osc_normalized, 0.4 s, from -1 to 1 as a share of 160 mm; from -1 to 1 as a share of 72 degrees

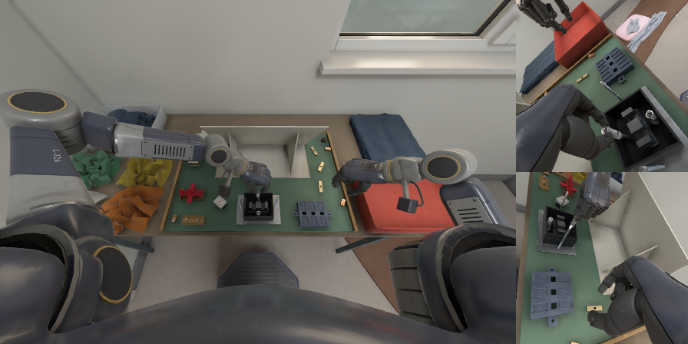R 341 -267 987, 0 0 -100, 57 82 0, 18, tips 15 24 125, 16 70 126, 6 43 74, -10 40 66, -21 39 59. L 371 -3 912, -1 1 -100, 1 100 1, 2, tips 15 -33 124, 16 -57 126, 7 -45 63, -10 -43 57, -22 -42 52. Base. Head 0 58. Camera 102 -1 1472, 53 0 -85, 0 -100 0

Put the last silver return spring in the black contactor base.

[0.000, 0.000, 0.000, 0.000, 0.000, 0.000, 0.64, 0.000, 0.000, 0.000, 0.000, 0.000, 0.000, 0.000, 0.000, 0.000, 0.000, 0.000, 0.000, 0.000, 0.000, 0.000, 0.002, 0.001, -0.008, 0.000, 0.000, 0.000, 1.00, 0.002, 0.028, 0.010, 0.000, -0.025, 0.012, 0.001, -0.004, 0.016, 0.001, 0.007, 0.020, 0.001, 0.004, 0.011, 0.000, 0.000, 0.000, 0.000, 0.000]
